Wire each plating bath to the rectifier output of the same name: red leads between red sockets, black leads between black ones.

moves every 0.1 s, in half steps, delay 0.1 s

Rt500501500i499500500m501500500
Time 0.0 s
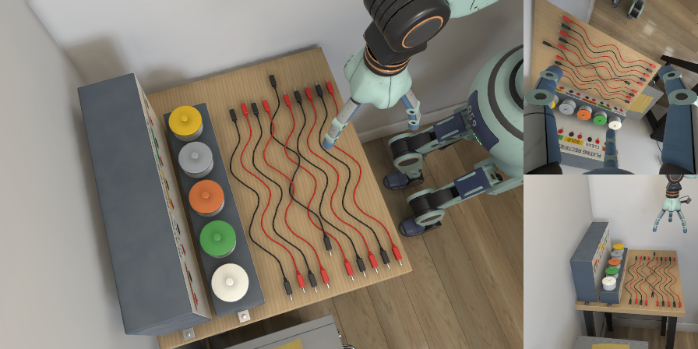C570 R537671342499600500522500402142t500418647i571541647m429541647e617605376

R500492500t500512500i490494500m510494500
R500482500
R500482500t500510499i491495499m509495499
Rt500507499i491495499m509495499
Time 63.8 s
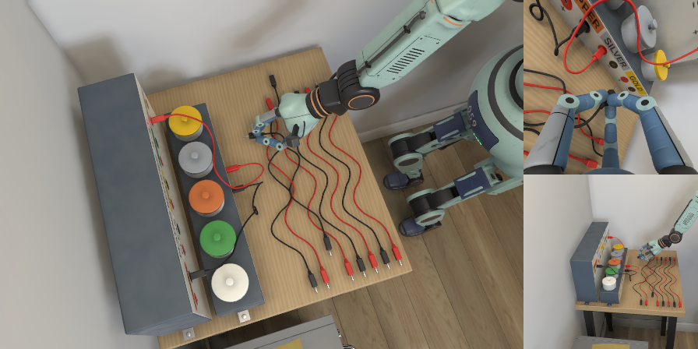C570 R491735361423563487455461581003t500487645i502501641m488507645e586624375

R460536484t500509496i499499500m509490494
R465532488t500507497i501500501m507491495
R480520493
Ri501500500
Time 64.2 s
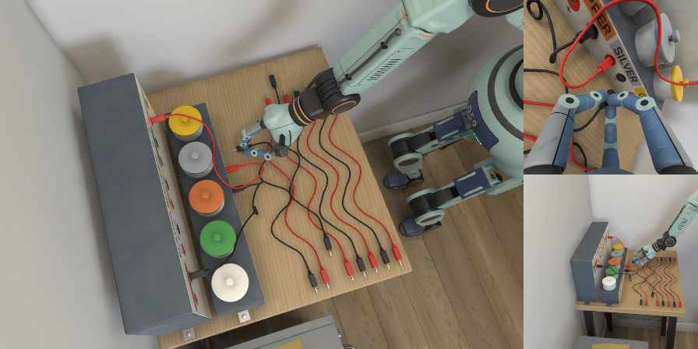C570 R483743357425563481449461577003t500487646i502501641m488507646e579631375

hold
hold
R497500499t500505498i504502503m503494498
Ri503502502
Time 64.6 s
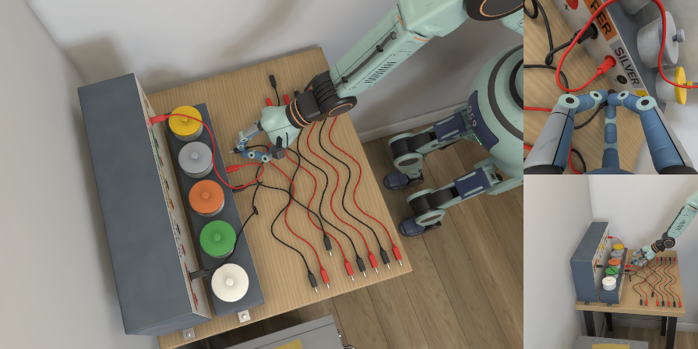C570 R483744357424563481449461577004t500487646i503502641m488507646e578632375

R500500500
Rm504494497
R500498500
R492496498500496500500
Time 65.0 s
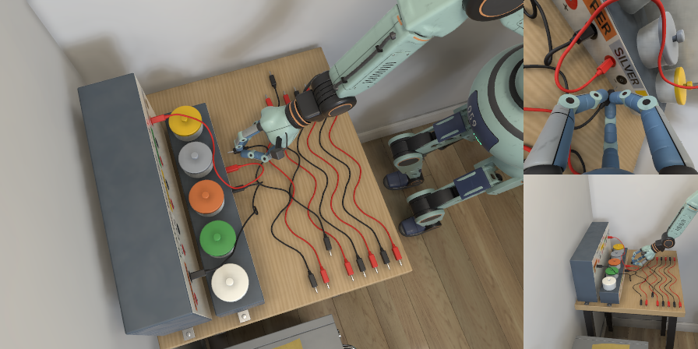C570 R482744357424563481449461577007t500487646i506503643m487507646e578632375

R485496495500492500500
R484498496500494500500
R485498497500496500500
R486500496
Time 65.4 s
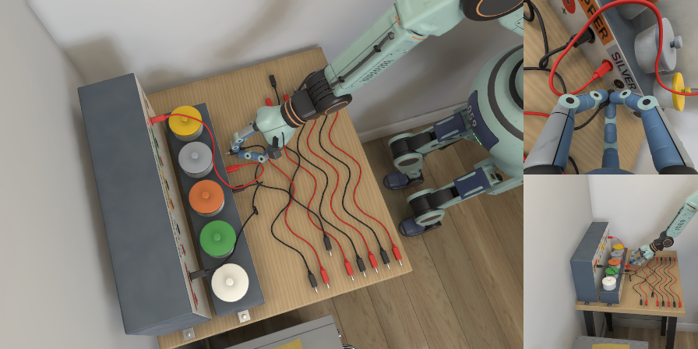C570 R480743356425563479446461575007t500487646i506503643m487507646e577633375

R488500495
R492500498
Rt500505497i499500499m505494496
R497500499t500506497i498499499m507493496
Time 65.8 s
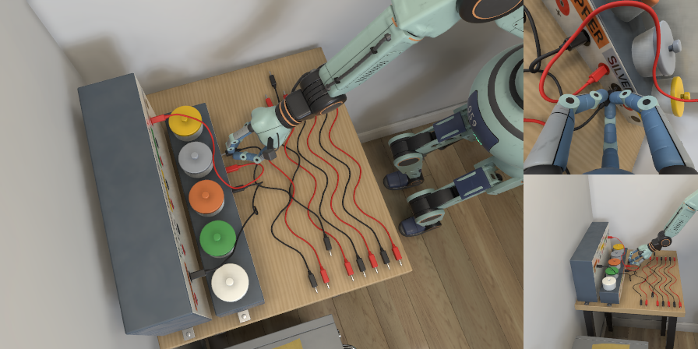C570 R478743355426563478445461574007t500487646i506503643m487506646e576634375

Rt500507497i496498498m509492495
Rt500508496i496497497m510492494
Rt500510495i495497497m512491493
Rt500511494i495497496m513490492
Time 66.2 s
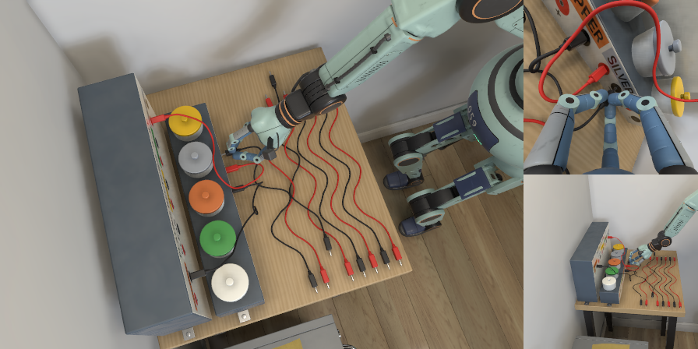C570 R478743355426563478445461574004t500487646i503502641m487506646e576634375

Ri496497497
Rt500513493i493496495m515488490
R492500498498498501500t500517491i489494492m520485486
R485502497499496503500t500517490i488493491m520485485
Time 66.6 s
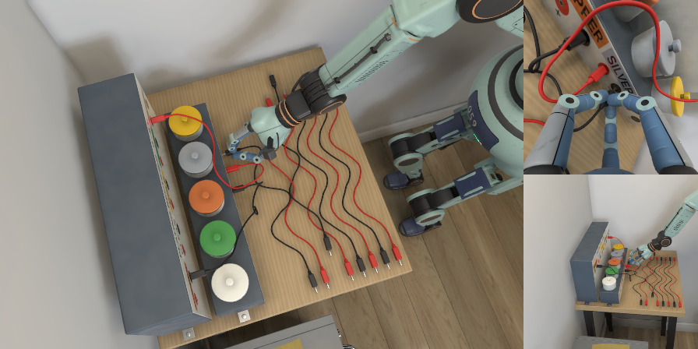C570 R478743355425563478445461574003t500488645i502501641m488507645e576634375

R482502497
R484504496t500517490i490494492
R484504496i491495493
R483504494i491495494m521486485
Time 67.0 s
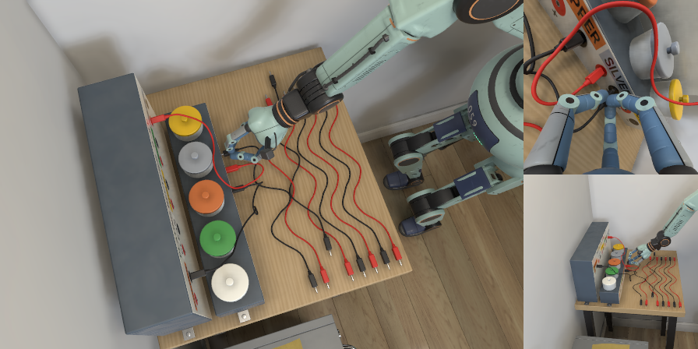C570 R476743355425562477444461573002t500488645i501500639m488506645e575635376

R481504495
R480504493i490495493m523488485
hold
hold
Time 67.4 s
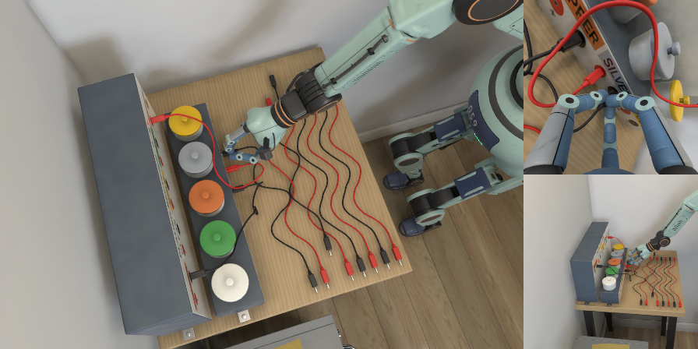C570 R475743355425562477444461573002t500487645i500500639m488506645e575636375

R489502497
hold
Rt500513493i493496495m517490489
R492502498t500505498i497499499m506497497
R500502500t500499500i501501500m499500500
R515496505t500498500i502501500m498501500
R534486511500498500500
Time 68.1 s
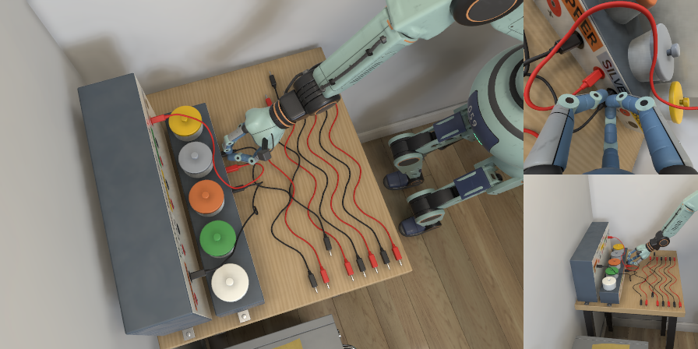C570 R475743355425562476444461573003t500487646i500500639m487507646e575636375

R558468517500492500500
R574454517500484500500t500499500i504502502
R579452496500470500500t500498501i508505505m499501501
R574454469499456498500t500497501i510506506
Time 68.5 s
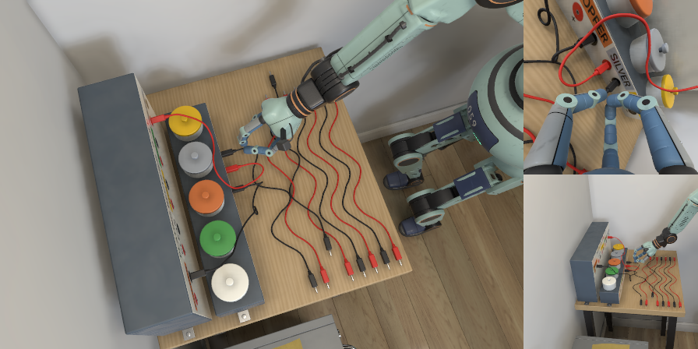C570 R486737357427562472440461570006t500485645i502501639m486508645e582627378

R566460446501450497500i509506505m498501501
R554468434501448497500i507504503
R546472427499446498500
R541474428500446500500i503501501
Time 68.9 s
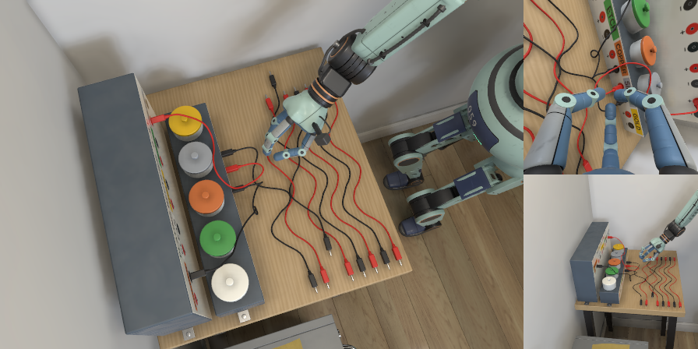C570 R501728347440563450420461546018t500482646i513508645m485508646e590620380

R536480426500446500500
R531488426499446498500
R526494425501446497500t500505498i495497498m507497497
R520500426502446499500t500502500i498499501m502499500
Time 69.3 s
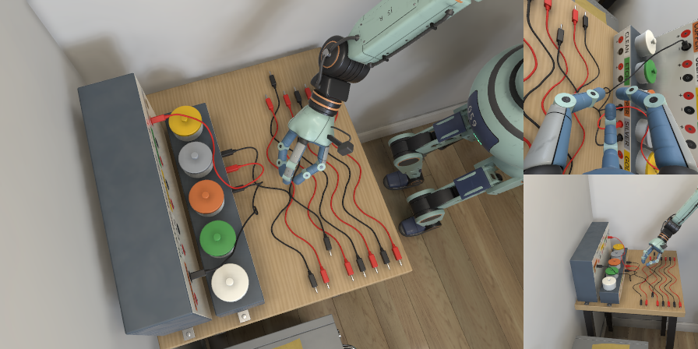C570 R509724331464563431409461511020t500482646i515509646m484509646e589620379

R514508428500446500500t500506497i492496496m508495496
R509512428500446500500t500498501i501501501m498501501
R506516427500448500500t500506498i493496496m507496496
R505518428500450500500t500496502i504502502m497502502
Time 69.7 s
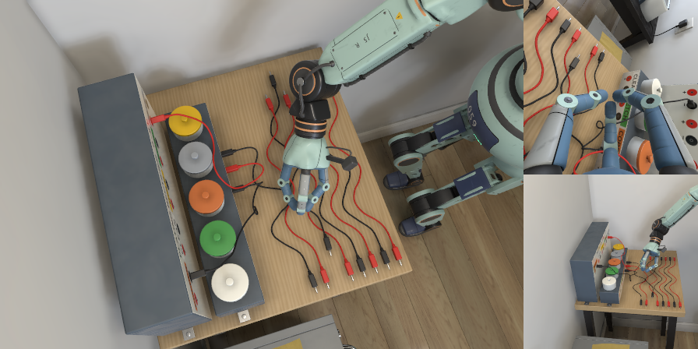C570 R514725315494564423412461474009t500487645i510506644m490505644e582628374

R503522429500450500500t500504499i495497498m505497498
R503526434500454500500t500497502i505503503m495503503
R503540450498466501500t500498501
R503550468497482499500
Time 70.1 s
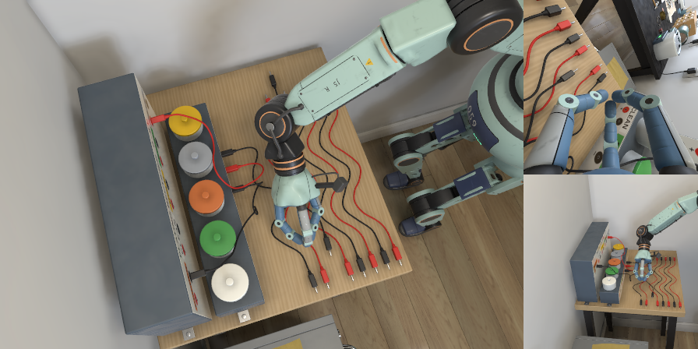C570 R515730300523565427427462443006t500487645i509505644m491505644e572643365

R504556484i502501501
R502552492
R502532496
R500510500501500502500
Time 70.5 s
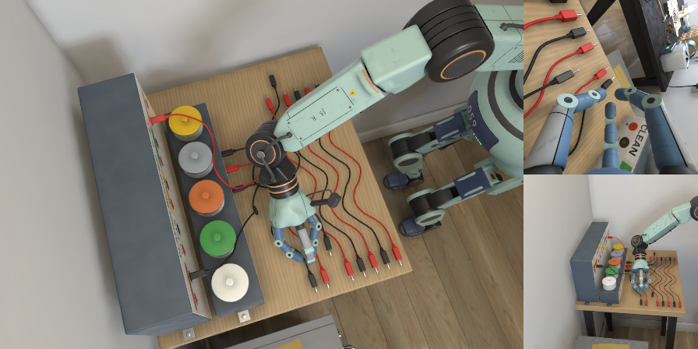C570 R516742295529564429432462438015t500484646i514508647m486508646e567654362

hold
hold
hold
R505506481500498500500
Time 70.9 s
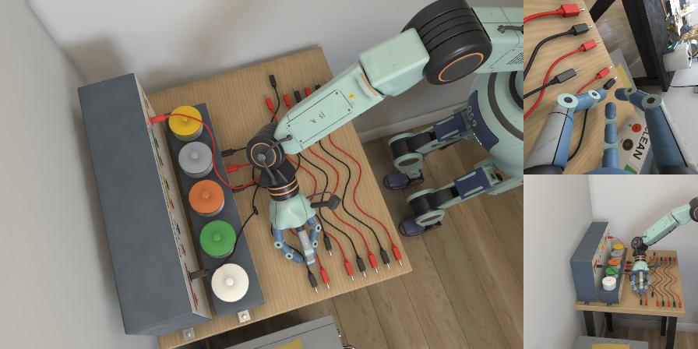C570 R516743295529564429432461437015t500484646i514508647m486508646e567654361

R511514463500496500500
R512518456500496500500
R510518462500496500500
R508522474
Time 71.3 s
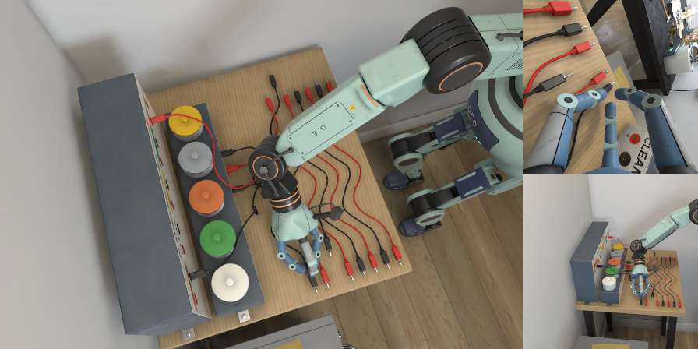C570 R518745289530564430434461436015t500484646i514508647m486508646e567657358

R502526487500502500500
R497524495500512500500
R496518498500520500500i499500500m501500500
R497510499500516500500t500504498i494497497m505497497
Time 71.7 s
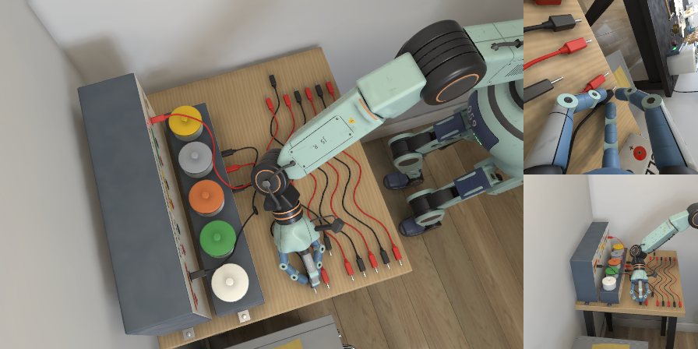C570 R519750285529564429432462437015t500484646i514508647m486508646e566660356

R498506501t500507497i490494495m510494495
Rt500510495i487492492m513492492
R500504500t500510496i489494493m513491492
R500504500t500509496m512489492
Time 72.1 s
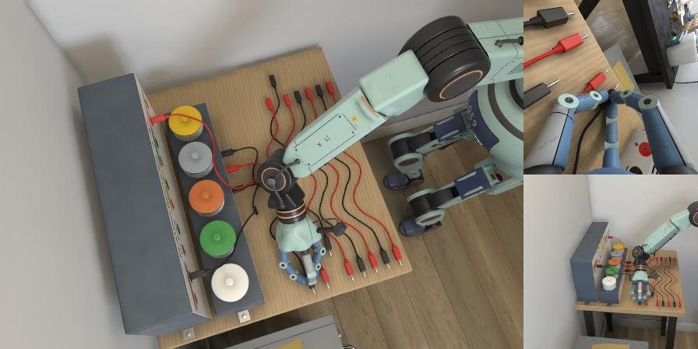C570 R518751285524564427428462442005t500488645i505503642m490509645e567658356

Ri494497497
R500502500m512488491
R500492500
R500480500
